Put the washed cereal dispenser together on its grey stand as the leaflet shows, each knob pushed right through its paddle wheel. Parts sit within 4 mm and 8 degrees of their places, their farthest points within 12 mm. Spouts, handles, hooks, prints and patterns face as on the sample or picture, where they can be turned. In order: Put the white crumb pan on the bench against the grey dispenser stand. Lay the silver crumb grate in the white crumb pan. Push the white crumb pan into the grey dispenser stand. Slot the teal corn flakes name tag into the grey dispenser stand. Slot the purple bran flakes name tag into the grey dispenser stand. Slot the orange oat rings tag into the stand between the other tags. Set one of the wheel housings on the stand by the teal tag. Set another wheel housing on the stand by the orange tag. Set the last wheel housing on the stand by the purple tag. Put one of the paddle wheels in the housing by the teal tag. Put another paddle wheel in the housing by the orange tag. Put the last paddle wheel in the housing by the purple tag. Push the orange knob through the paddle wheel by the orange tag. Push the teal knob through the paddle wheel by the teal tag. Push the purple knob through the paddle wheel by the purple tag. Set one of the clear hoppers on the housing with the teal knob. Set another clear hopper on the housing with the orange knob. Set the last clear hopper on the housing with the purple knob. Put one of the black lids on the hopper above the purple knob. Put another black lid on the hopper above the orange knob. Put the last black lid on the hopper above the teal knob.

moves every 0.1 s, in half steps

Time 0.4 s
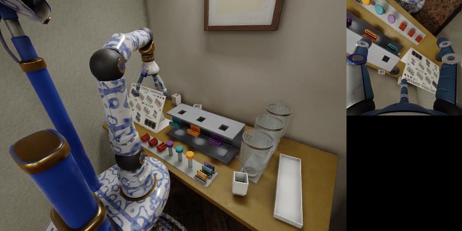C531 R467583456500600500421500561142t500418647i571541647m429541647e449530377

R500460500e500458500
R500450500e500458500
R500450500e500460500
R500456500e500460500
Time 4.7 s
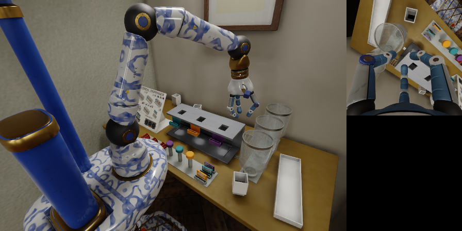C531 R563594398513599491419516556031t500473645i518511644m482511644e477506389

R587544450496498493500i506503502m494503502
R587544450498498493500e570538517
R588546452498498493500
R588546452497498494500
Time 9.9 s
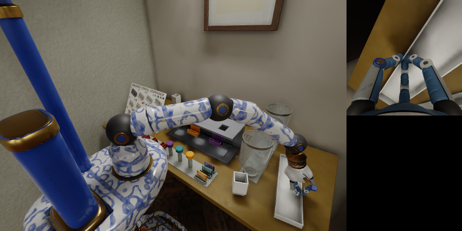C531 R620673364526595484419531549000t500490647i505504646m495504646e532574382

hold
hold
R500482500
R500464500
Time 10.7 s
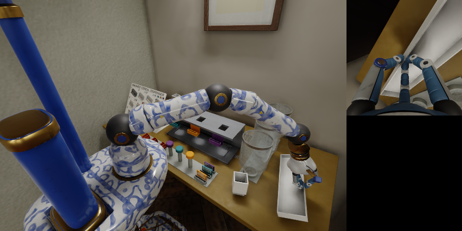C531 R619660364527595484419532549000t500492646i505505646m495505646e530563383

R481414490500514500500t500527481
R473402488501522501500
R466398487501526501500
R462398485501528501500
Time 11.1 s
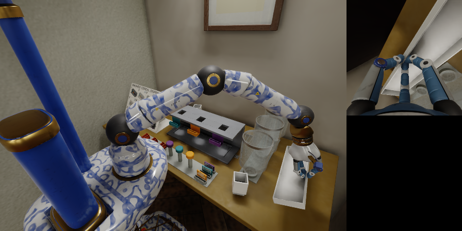C531 R614640362525595480427532560000t500492646i505505646m495505646e525548386

R459398488501528501500
R459398488501530501500
R457398492501532501500e461448518
R452402498501534501500
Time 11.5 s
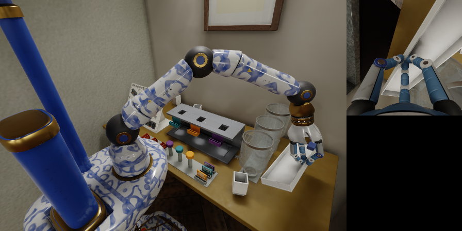C531 R606621359521595477440531573000t500492646i505505646m495505646e516535389

R441410512503534503500
R434422525501532501500
R424442541500530503500
R416462555500530503500
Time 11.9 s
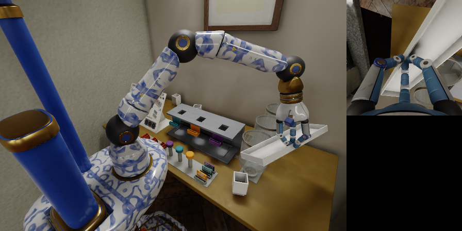C531 R591602364514595473461530587000t500492646i505505646m495505646e503523394

R413480561501528501500
R412492565501528501500e436468535
R412498565500528503500e437474534
R412502565500526503500e437474525
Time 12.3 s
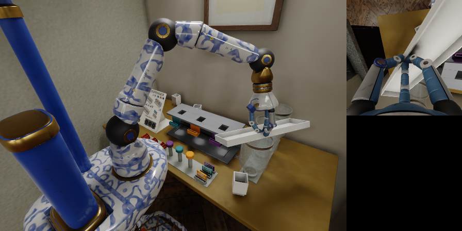C531 R574600376509596472478529593000t500492646i505505646m495505646e489515401

R412502565501526501500
R411504567501528501500
R412506565500528500500
R412506565500528500500
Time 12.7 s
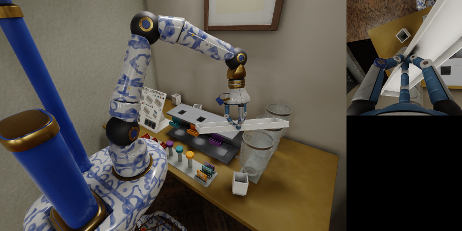C531 R553601392504596471499529596000t500492646i505505646m495505646e475510404

R412506565501528501500
R412508565503526500500e452488501
R412512565503526500500
R411516564501528501500
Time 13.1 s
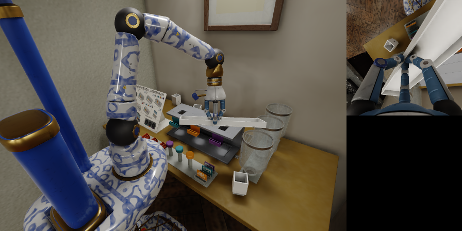C531 R533603406499596472518528594000t500492646i505505646m495505646e464507403

R413522561501528501500
R413528558501528501500
R416540553501528501500
R419550547501530501500
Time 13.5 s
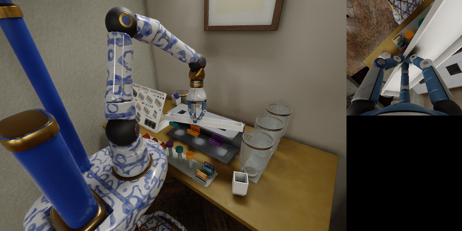C531 R515610419493596474537527589000t500492646i505505646m495505646e458506404

R422558544501534504500e481514534
R426564540503538503500
R433562535501534501500
R443556531500526503500
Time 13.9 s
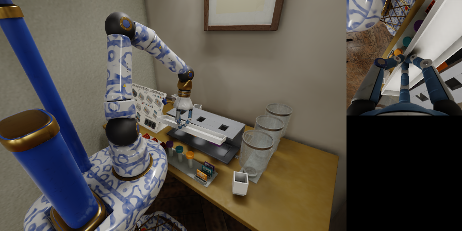C531 R498623428485596477558528577000t500492646i505505646m495505646e454509412

R458540523503518503500
R475526515501512501500
R489512506
hold
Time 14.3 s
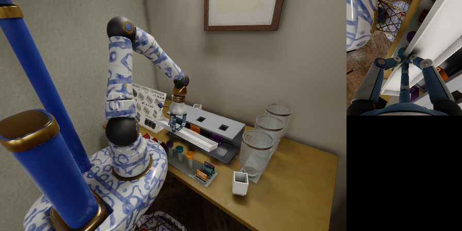C531 R492630431481596479565528571000t500492646i505505646m495505646e453512417

hold
hold
R500498500501500499500
hold
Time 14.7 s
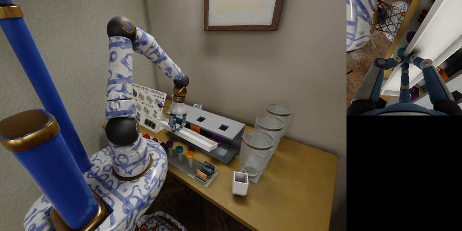C531 R492630431481596479565528571000t500492646i505505646m495505646e453512416

hold
R503512503494500503500
R507526510487502504500
R513546518479502507500
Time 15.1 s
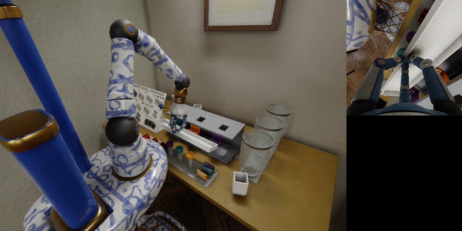C531 R493633432480595475565532569000t500492646i505505646m495505646e455515421

R516562524475502509500
R522568526487502502500
R526566528504500493500e515550545
R522556524517500486500
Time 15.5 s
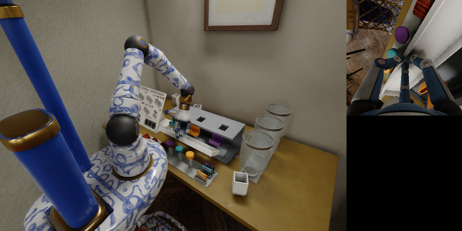C531 R497647437477591466564540565000t500492646i505505646m495505646e460530437

R516554518527498481500
R509556511531498480500
R506558506531498480500
R503554500527500484500
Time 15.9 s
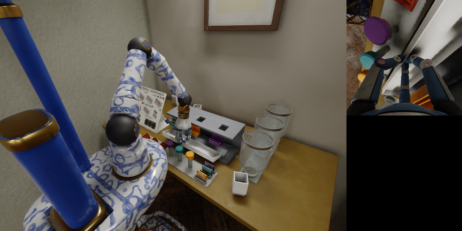C531 R500661441490598485567518572000t500492646i505505646m495505646e463531437

R500546494520500488500
R497540492514500491500
R494534492508500494500
R494524494506500497500
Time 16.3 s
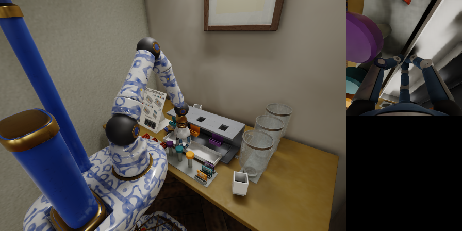C531 R499671440497600495568506573000t500492646i505505646m495505646e472532435

R496516496
R497508497
R499504499500500500500t500528480
hold
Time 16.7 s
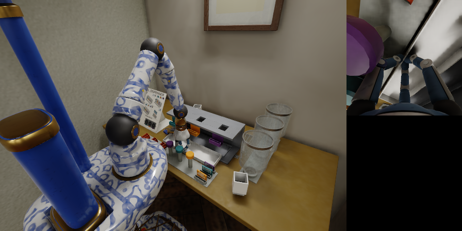C531 R499673439498600497568504573000t500491647i505505646m495505646e476532434

hold
Rt500522486i476485480m524484480
Rt500508496i491494494m509494494
Rt500499500i501500500m499500500
R500502500499500501500t500499500i501501500m499501500
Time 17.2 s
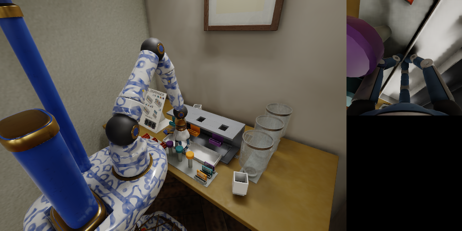C531 R499673439498600497568504573002t500489647i506505646m494506646e476533434

Rt500499500i501501500m499501500
Rt500499499i501501499m499501499
Rt500496499i504502500m496502500
Rt500495499i504502500m495501500
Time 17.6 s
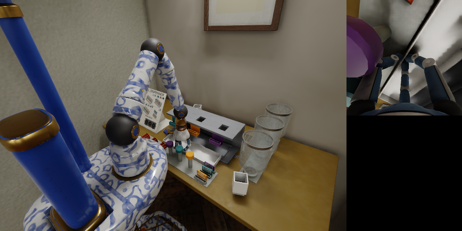C531 R499673439497600497568504573006t500487647i508506646m492507646e476533435

Rt500497500i504501501
hold
Rt500501500i502500500m498500500
hold
Ri501500500
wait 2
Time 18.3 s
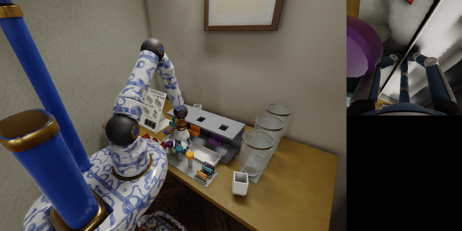C531 R499673439497600497568504573014t500485647i513508646m487507646e475533435

R500490500t500494500i505503500m495503500
R500480500t500489500i510506500m490506500
R501470501t500489500i510506500m490506501
R504464504
